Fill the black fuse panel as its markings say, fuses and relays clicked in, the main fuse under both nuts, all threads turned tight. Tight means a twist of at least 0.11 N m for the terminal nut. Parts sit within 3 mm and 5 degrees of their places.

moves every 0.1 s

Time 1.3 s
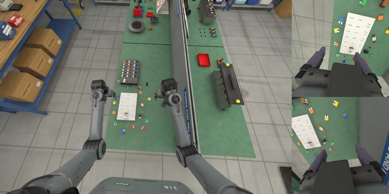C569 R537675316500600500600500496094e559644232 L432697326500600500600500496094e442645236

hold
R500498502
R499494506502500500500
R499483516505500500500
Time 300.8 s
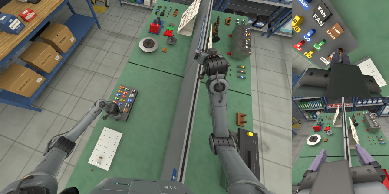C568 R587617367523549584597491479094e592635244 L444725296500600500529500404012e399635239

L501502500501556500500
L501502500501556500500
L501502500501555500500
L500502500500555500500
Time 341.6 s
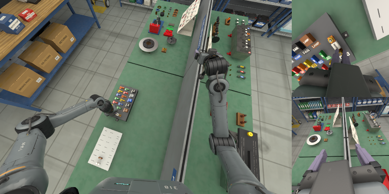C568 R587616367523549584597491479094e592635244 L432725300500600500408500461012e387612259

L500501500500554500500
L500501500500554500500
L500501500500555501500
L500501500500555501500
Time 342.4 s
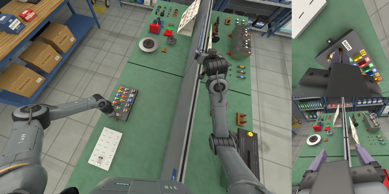C568 R587617367523549584597491479094e592635244 L432726300500600501469500595012e389603269

L500501500500554501500
L500501500499552500500
L500501500499540500500
L500501500500525501500
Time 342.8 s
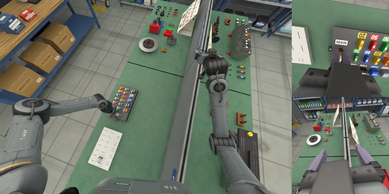C568 R587617367523549584597491479094e592635244 L432726300500600500541500591012e391599273

L500501500500512501500
hold
L500501500500500500500
hold
L500501500500499500510
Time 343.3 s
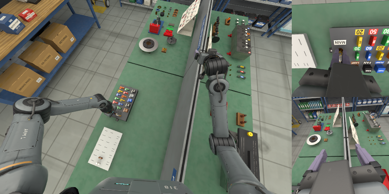C568 R587617367523549584597491479094e592635244 L432726300500600500551500586012e392598274

hold
hold
hold
hold
hold
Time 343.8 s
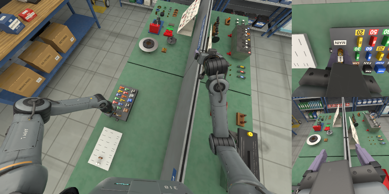C568 R587617367523549584597491479094e592635244 L432726300500600500550500586022e392598274

L501500500500499500500
L500500500500491500500
L500499500500480500500
L500499500500465500500e496505495
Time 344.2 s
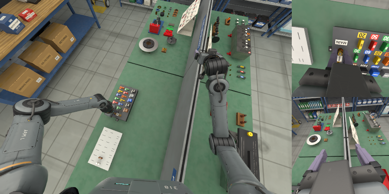C568 R587617367523549584597491479094e592635244 L432726300500600500530500595022e392599273

L500500500500451500500
L500500500500445500500
L500500500500444500500
L500500500501444500500
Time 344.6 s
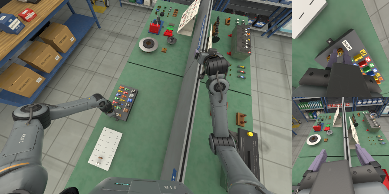C568 R587616367523549584597491479094e592635245 L432725300500600500450500587022e389603269

L500500500501444500500
L500500500500444500500
L500500500500444500500
L500500500500444500500
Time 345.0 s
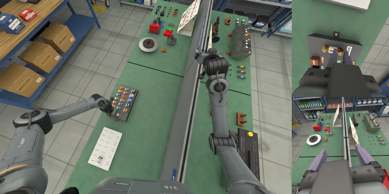C568 R587616367523549584597491479094e592635244 L432725300500600500402500520022e387608264

L500500500500444500500
L500500500500445500500
L500500500500444500500e499508491
L500500500500444500500
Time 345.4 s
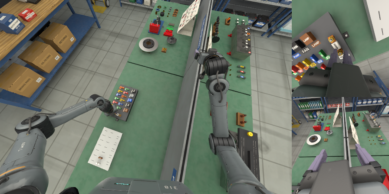C568 R587616367523549584597491479094e592635244 L432725300500600500420500439022e387613259

L500500500500444500500
L501500500500444500500
L500500500500444501500
L500500500501444501500
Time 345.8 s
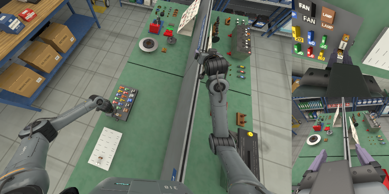C568 R588616367523549584597491479094e592635244 L432725300499600500493500400022e387617255

L500500500501444500500
L500500500500444499500
L500500500500444500500e503509492
L501500500500444500500
